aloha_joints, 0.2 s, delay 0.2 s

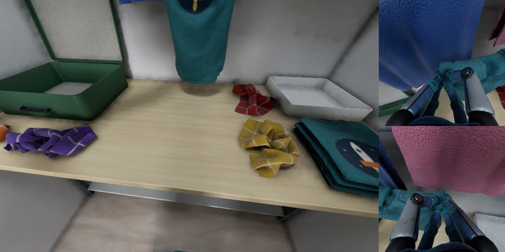R joints 94 34 -75 68 -139 53 20, 738 -90 1262, 91 10 -40, -19 -75 -64, 5, tips 0 -13 119, 11 0 129, 0 6 128, -1 0 125. L joints 85 42 -63 71 -136 49 -6, 746 160 1261, 90 -16 -40, 7 -86 50, 3, tips 0 13 118, 5 0 127, 0 -4 127, -5 0 122. Torso joints 544. Base. Head 5 42. Camera 160 7 1145, 74 7 -67, 9 -100 0
[1.491, 0.728, -1.100, 1.243, -2.381, 0.852, -0.102, 0.03, 0.000, 0.013, 0.118, 0.005, 0.000, 0.127, 0.000, -0.004, 0.127, -0.005, 0.000, 0.122, 1.648, 0.588, -1.307, 1.185, -2.431, 0.920, 0.357, 0.04, 0.000, -0.013, 0.119, 0.011, 0.000, 0.129, 0.000, 0.006, 0.128, -0.001, 0.000, 0.125, 0.544, 0.000, 0.000, 0.000, 0.089, 0.732]

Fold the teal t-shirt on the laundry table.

[1.404, 0.692, -1.104, 1.196, -2.479, 0.742, -0.053, 0.00, 0.000, -0.003, 0.107, -0.042, 0.000, 0.084, 0.000, 0.043, 0.084, 0.030, 0.000, 0.088, 1.563, 0.553, -1.320, 1.138, -2.543, 0.826, 0.417, 0.00, 0.000, 0.004, 0.107, -0.042, 0.000, 0.083, 0.000, -0.043, 0.082, 0.041, 0.000, 0.085, 0.544, 0.000, 0.000, 0.001, 0.088, 0.730]
